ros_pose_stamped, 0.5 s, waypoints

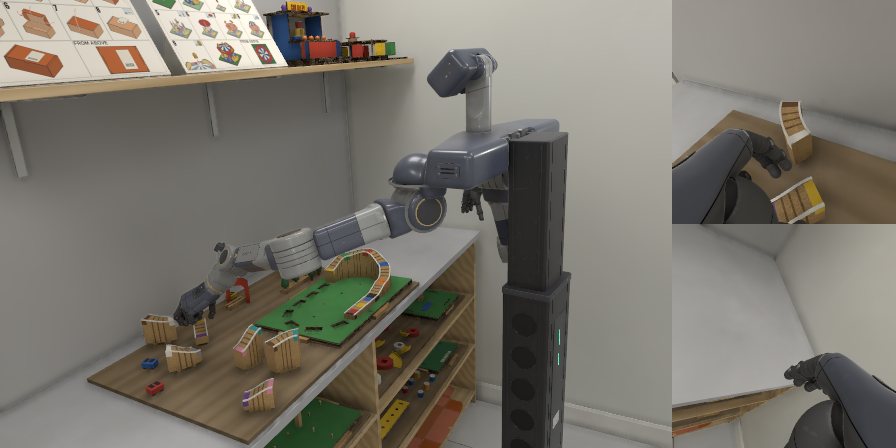R 299 -521 173, 0 0 -100, 83 -56 0, 96, tips 15 -12 123, 21 106 124, 4 106 125, -13 107 122, -28 104 102. L 654 448 87, 36 -24 -90, -56 -83 0, 52, tips 15 -13 125, 23 -81 126, 6 -81 125, -10 -40 66, -21 -39 59. Base. Camera -535 1223 725, 62 -73 -28, -77 -63 -8
right_pose: {position: {x: 0.2991, y: -0.5213, z: 0.1725}, orientation: {x: 0.884, y: 0.467, z: -0.003, w: 0.001}}
right_gripper: {position: 0.0960}
right_thumb: {thumb_x: 0.0150, thumb_y: -0.0120, thumb_z: 0.1231}
right_index: {index_x: 0.0211, index_y: 0.1057, index_z: 0.1242}
right_middle: {middle_x: 0.0040, middle_y: 0.1063, middle_z: 0.1253}
right_ring: {ring_x: -0.0125, ring_y: 0.1067, ring_z: 0.1216}
right_little: {little_x: -0.0281, little_y: 0.1044, little_z: 0.1022}
left_pose: {position: {x: 0.6540, y: 0.4477, z: 0.0870}, orientation: {x: 0.933, y: -0.283, z: 0.213, w: 0.066}}
left_gripper: {position: 0.0521}
left_thumb: {thumb_x: 0.0152, thumb_y: -0.0135, thumb_z: 0.1245}
left_index: {index_x: 0.0235, index_y: -0.0806, index_z: 0.1258}
left_middle: {middle_x: 0.0065, middle_y: -0.0807, middle_z: 0.1251}
left_ring: {ring_x: -0.0096, ring_y: -0.0398, ring_z: 0.0657}
left_little: {little_x: -0.0212, little_y: -0.0390, little_z: 0.0592}
base: {forward: 0.0000, left: 0.0000, turn_left: 0.000}

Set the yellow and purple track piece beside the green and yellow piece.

right_pose: {position: {x: 0.2992, y: -0.5212, z: 0.1725}, orientation: {x: 0.884, y: 0.467, z: -0.002, w: 0.001}}
left_pose: {position: {x: 0.6545, y: 0.4485, z: 0.0489}, orientation: {x: 0.933, y: -0.283, z: 0.212, w: 0.065}}
left_gripper: {position: 0.0282}
left_thumb: {thumb_x: 0.0152, thumb_y: -0.0245, thumb_z: 0.1246}
left_index: {index_x: 0.0235, index_y: -0.0707, index_z: 0.1254}
left_middle: {middle_x: 0.0065, middle_y: -0.0693, middle_z: 0.1252}
left_ring: {ring_x: -0.0097, ring_y: -0.0402, ring_z: 0.0651}
left_little: {little_x: -0.0209, little_y: -0.0390, little_z: 0.0592}
base: {forward: 0.0000, left: -0.0001, turn_left: 0.000}
